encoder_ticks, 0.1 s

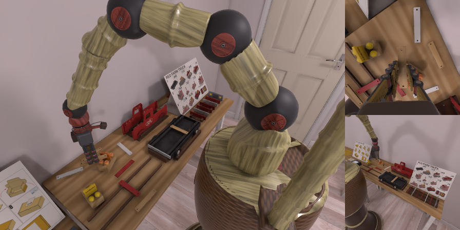R joints -4 41 29 76 1 33 -42, 674 45 118, 1 1 -100, 71 -70 0, 21. Torso joints 422. Base. Camera 155 475 799, 25 -76 -60, -95 -32 1
2006,2514,2380,2910,2057,2427,1567,21,422,0,0,2048

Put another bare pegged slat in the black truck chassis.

2053,2466,2408,2971,2050,2392,1600,16,422,0,0,2048
